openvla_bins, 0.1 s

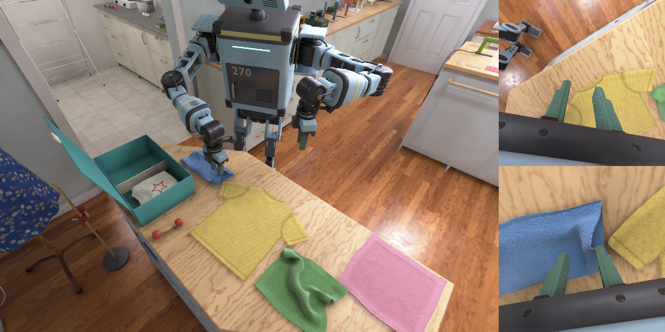R -141 16 1080, -1 71 71, 70 50 -50, 38. L 192 -84 911, 1 71 70, 5 70 -71, 32. Base. Camera 818, 0 -71 -70

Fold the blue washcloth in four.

128 131 131 128 128 128 87 128 128 128 128 128 128 75 128 128 128
